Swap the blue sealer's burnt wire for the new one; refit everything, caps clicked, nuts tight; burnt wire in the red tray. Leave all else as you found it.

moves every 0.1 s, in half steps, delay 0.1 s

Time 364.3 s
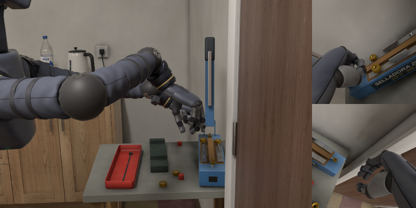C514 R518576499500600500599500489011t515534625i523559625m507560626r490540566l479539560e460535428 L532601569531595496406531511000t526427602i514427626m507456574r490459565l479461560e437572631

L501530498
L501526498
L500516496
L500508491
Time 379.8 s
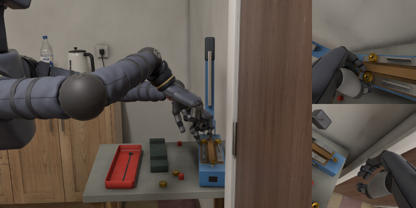C514 R518576499500600500599500489011t515534625i523559625m507560626r490540566l479539560e460535428 L538606563505600504417506445016t516475625i515431626m506457574r490460566l479461560e454568600

hold
L497502501t499494500i500506500
hold
L498502499t500494500i500506500
L498502499500506500500t500499499i500503499
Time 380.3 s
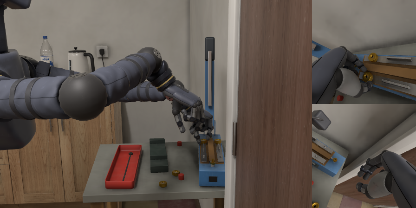C514 R518575499500600500599500489011t515534625i523559625m507560626r490540566l479539560e460535428 L538606563505600504417506445011t515471625i515433626m506457574r490460566l479461560e454569600

L500504500500536500500t501490497i502511496m500500499r500500499l500500499
L500504500499570502500t502477491i504524490m500500497r500500497l501500497
L499502502499584502500t504465484i507535483e474502571
L497502501497588501500t503463482i508536481m500500497r500500497
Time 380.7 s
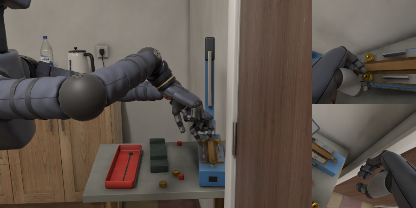C514 R518576499500600500599500489011t515534625i523559625m507560626r490540566l479539560e460535428 L538606563505600503405506469007t517469624i515437625m506457573r490460565l479461559e451570607

L498502499497590501500t499464482m500500497r500500497l501500497
L500502504500588500500t497467484i507536481m500500497
L500500509500584500500t495472486m500500497r500500497e497484516
L499502517500578500500t498484492i506527486m500500497r500500497l500500498e506482501
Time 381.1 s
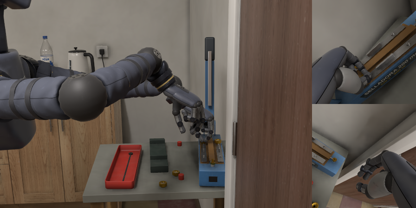C514 R519576498500600500599500489011t515534625i523559625m507560626r490540566l479539560e460535427 L538606560505600498407506536000t522451618i517445622m506457569r490460561l479461555e448569616

R499498506 L499502517498550499500t493517507i498491503m500500503r500500502l500500501
L500504515498518499500t494510505i500499501m500500505r500499505l500500504
Li500499500m500500504r500499504l500500504
Li501505498m500499500r500499501l500499501
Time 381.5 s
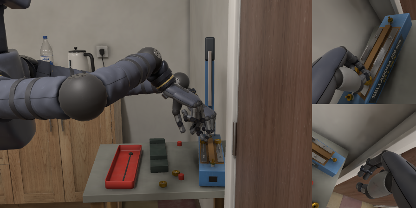C514 R518575498500600500599500489011t515534625i523559625m507560626r490540566l479539560e460535428 L538605562505600495427507568000t521452619i516441625m506457571r490460562l479461556e449567616

R502502501 L502510505501500503500t495506503i500504499m500500498r500500499
Lt495509504i500502500m500500499l500500499
Lt495515504i500496501m500500502r500500501l500501501
Lt495521504i499491501r500500502l500500502
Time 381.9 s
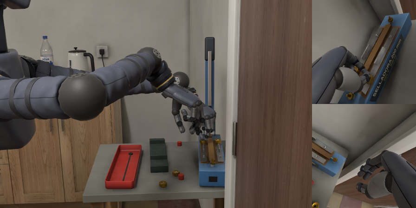C514 R518576499500600500599500489011t515534625i523559625m507560626r490540566l479539560e460535428 L538605562505600495427507568000t520453620i516442624m506456570r490460563l479460557e449567616

R501500503 L499512506t495523505i499490501l500500502
Lt494525505m500500502r500500502l500500502
Lt494525504
Lt494526504i500499500
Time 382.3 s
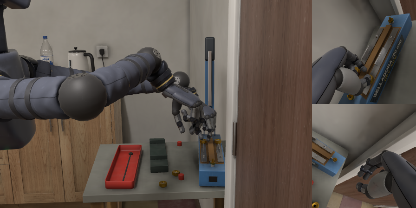C514 R518576499500600500599500489011t515534625i523559625m507560626r490540566l479539560e460535428 L538604562505600495427507568001t518460621i515432625m506456573r490460565l478461559e449567616

Lt495526503
Lt497517502
Lt501496500
L500484500t502489500
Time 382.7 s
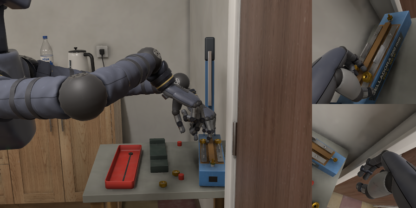C514 R518576499500600500599500489011t515534625i523559625m507560626r490540566l479539560e460535428 L538606563504600495427506568027t512487625i516432625m506456574r490460566l478461560e448567616

L498464504503498499500t502489500
L484464526511490494500
L464484554520482490500
L453502573526476486500
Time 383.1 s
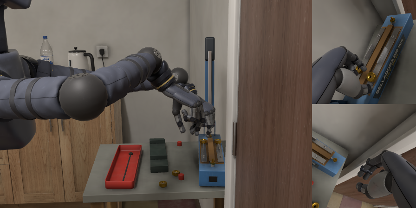C514 R519576499500600500599500489011t515534625i523559625m507560626r490540566l479539560e460535428 L537601565506600500425505566017t514476625i515432625m506456574r490460566l478461560e447565620

L447518581530472483500
L447526581532470484500
L450528580532470484500e453500553
L461530579526476488500
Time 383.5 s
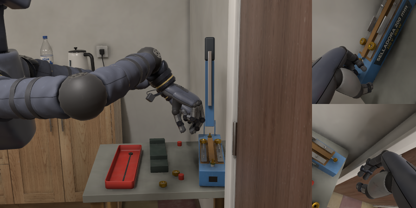C514 R518575499500600500599500489011t515534625i523559625m507560626r490540566l479539560e460535428 L526604583516596524413502550016t514476625i515432625m506456574r490460566l478461560e436566635

L475534574518484491500
L485538551509492495500
L495542520504496500500
L501530503
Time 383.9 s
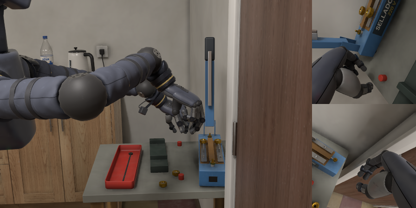C514 R518576499500600500599500489011t515534625i523559625m507560626r490540566l479539560e460535428 L520610598519590539408503538016t514476625i515432625m506456574r490460566l478461560e428567643

hold
hold
hold
L498516499t501499500i500501500
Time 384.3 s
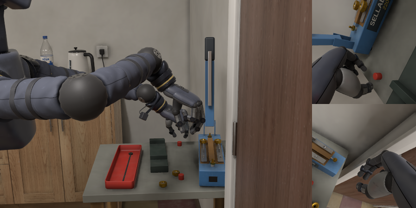C514 R518576499500600500599500489011t515534625i523559625m507560626r490540566l479539560e460535428 L520615599519590540407503537016t514476625i515432625m506456574r490460566l478461560e428569642

L499534497
L499536497
L500528500
L499516502499500497500
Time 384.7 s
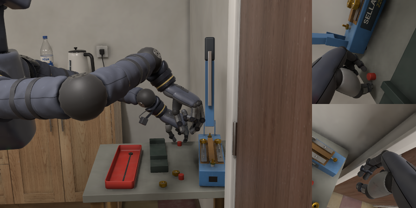C514 R518576499500600500599500489011t515534625i523559625m507560626r490540566l479539560e460535428 L520619599519590540407503537015t515475625i515432625m506456574r490460566l478461560e427571642

hold
L497500501500500500500
L500500500t500500499
Lt500494500i500504500
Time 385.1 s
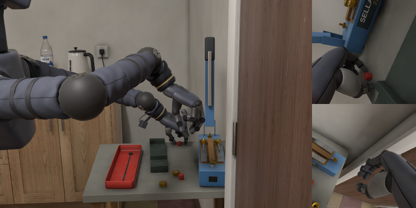C514 R518576499500600500599500489011t515534625i523559625m507560626r490540566l479539560e460535428 L519622599519590540407504537015t515474625i515433625m506456574r490460566l478461560e427573642

Li500505500
Lt500495500i500505500
Lt500494500i500506500
Lt500495500i500505500
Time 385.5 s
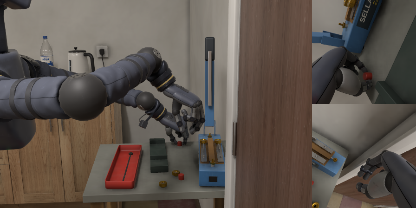C514 R518576499500600500599500489011t515534625i523559625m507560626r490540566l479539560e460535428 L520622599519590540407503537008t515469625i516437626m506456574r490460566l478461560e427573642

Lt500499499i500502499
Lt501495498i501505498m500500499r500500499l500500499
Lt501491497i501509497m500500497r500500497l501500497
Lt501488496i502511496
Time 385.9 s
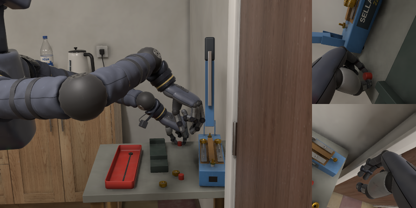C514 R518576499500600500599500489011t515534625i523559625m507560626r490540566l479539560e460535428 L520622599519590540407503537006t515468625i515438626m506456574r490460566l478461560e427573642

Lm500500497r500500497
Lm500500497r500500497l501500497
Lm500500497
L500498500m500500497r500500497
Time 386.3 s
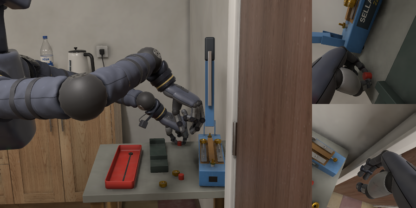C514 R518576499500600500599500489011t515534625i523559625m507560626r490540566l479539560e460535428 L520622599519590540407503537004t515467624i516440625m506456571r491460562l479461556e427573642

L500488500m500500497r499500497l500500498
L500472500
L500454500m500500497r500499497l500500498
L499440497
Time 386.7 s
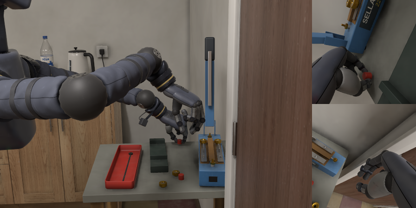C514 R518576499500600500599500489011t515534625i523559625m507560626r490540566l479539560e460535428 L520619599519590540407503537004t515467624i516440625m506456567r490460559l479461554e427571642

L504426482m500500497l500499499e519466498
L510420465e531464486
L519434436500498500500i501511497m500499498r499499499l500499499e549476461
L529456414e561488440
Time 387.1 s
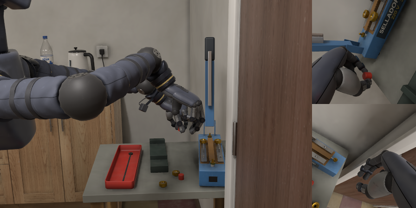C514 R518575499500600500599500489011t515534625i523559625m507560626r490540566l479539560e460535428 L521604595519590540407504537004t515467624i516440625m507456564r491459557l479460552e431565641

L550474415e565490426
L570486433500498500500r500498499l500499499
L586498458500498500500
L586510480
